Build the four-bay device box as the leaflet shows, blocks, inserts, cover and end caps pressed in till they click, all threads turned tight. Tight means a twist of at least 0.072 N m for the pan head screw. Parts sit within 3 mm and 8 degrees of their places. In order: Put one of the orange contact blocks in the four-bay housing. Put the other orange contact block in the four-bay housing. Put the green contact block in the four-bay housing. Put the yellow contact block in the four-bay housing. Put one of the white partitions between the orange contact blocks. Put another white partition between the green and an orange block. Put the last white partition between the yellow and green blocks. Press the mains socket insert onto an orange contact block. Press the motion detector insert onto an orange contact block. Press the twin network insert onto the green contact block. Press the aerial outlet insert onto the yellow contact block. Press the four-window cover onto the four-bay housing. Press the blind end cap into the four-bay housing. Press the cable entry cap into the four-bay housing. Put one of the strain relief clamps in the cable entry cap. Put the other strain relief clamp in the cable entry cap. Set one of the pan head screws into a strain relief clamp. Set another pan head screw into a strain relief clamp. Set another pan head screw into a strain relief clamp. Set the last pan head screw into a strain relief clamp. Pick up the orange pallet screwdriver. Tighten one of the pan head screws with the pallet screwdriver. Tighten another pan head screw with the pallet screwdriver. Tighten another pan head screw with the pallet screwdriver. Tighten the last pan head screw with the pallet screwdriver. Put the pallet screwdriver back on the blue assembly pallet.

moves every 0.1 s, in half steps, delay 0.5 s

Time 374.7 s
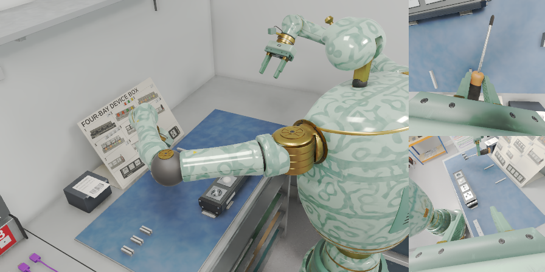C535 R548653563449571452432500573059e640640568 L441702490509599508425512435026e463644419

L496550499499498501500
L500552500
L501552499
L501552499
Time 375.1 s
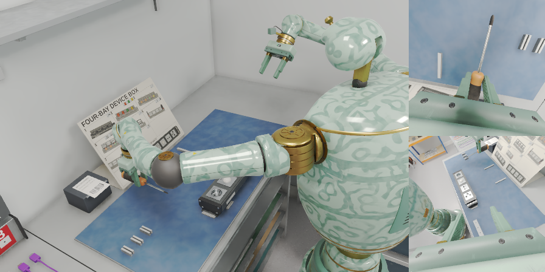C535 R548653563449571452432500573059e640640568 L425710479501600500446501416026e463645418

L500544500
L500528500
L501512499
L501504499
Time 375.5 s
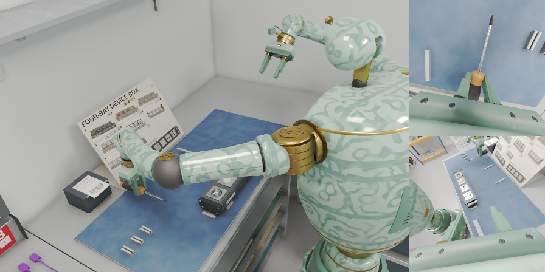C535 R548653563449571452432500573059e640640568 L423720478500600499447499415026e463648421

hold
R500500500
hold
L501500499500500500534
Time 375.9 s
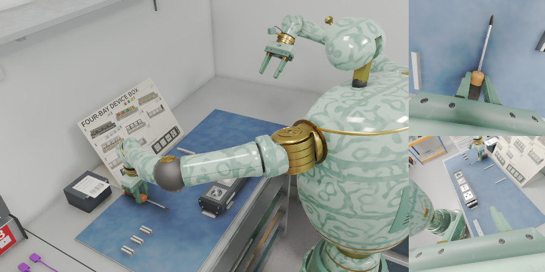C535 R548653563449571452432500573059e640640568 L423728478500600499447500415026e464652422

hold
hold
L500498500
L500490500
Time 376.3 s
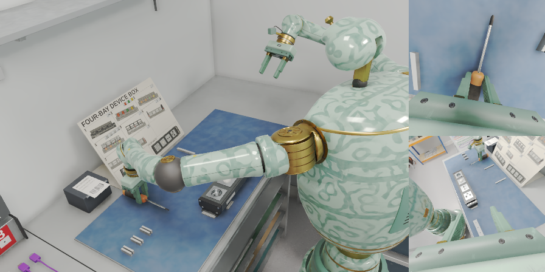C535 R548653563449571452432500573059e640640568 L424728478500600500447500415026e464652422

L500476500
L501452499
L501426499
L501406499
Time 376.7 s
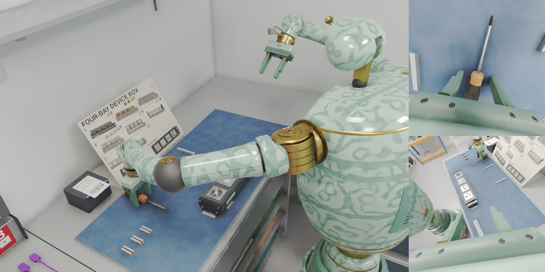C535 R548653563449571452432500573059e640640568 L424729478500600500447500415060e464652422

L501398499
L501406501
L500422500
L501448499
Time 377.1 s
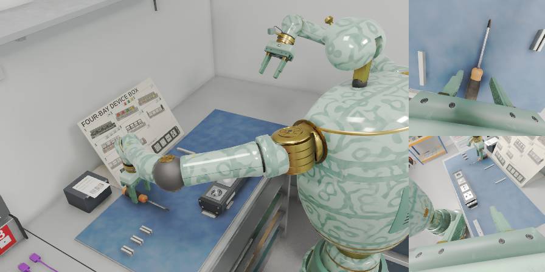C535 R548653563449571452432500573059e640640568 L423724478500600499447500415060e463650421

L501476499
hold
hold
hold
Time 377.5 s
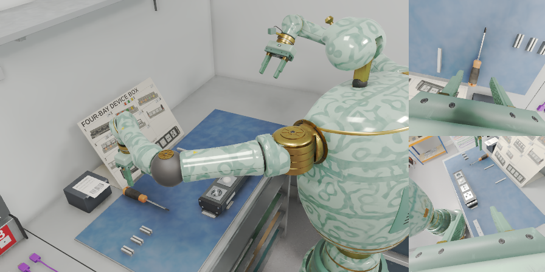C535 R548653563449571452432500573059e640640568 L423702479500600500447500415060e463644418

hold
hold
hold
hold
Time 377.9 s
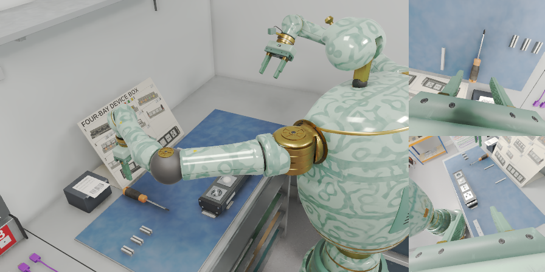C535 R548653563449571452432500573059e640640568 L423697478500600499447499415060e463642418

hold
hold
hold
hold
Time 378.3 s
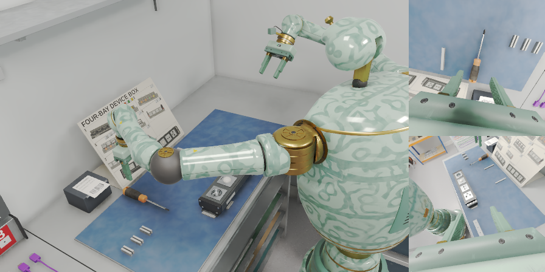C535 R548653563449571452432500573059e640640568 L423697478500600499447499415060e463642418

hold
hold
hold
hold
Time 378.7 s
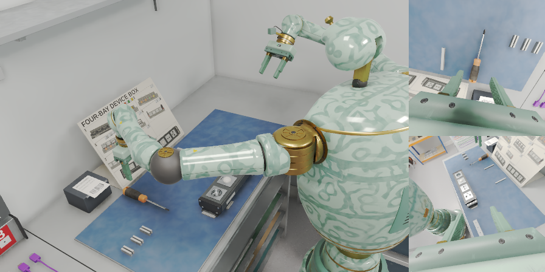C535 R548653563449571452432500573059e640640568 L423697478500600499447499415060e463642418

done
